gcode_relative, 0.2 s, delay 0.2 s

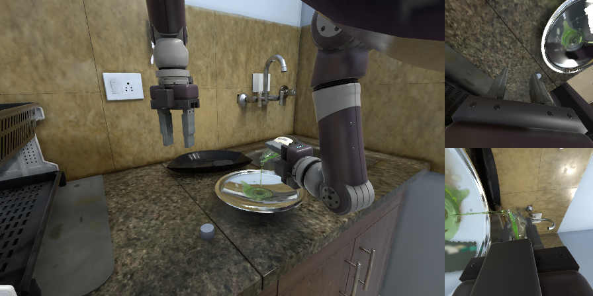R 497 -244 946, 98 -21 5, -3 12 99, 30. L 566 -12 1000, -1 0 -100, -82 -58 0, 46. Camera 124 150 1116, 81 -51 -28, -54 -84 -3

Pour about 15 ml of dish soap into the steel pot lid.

T1 G91 G1 X0.2 Y-1.8 Z1.7 A10.1 B3.0 C0.3 S20.4
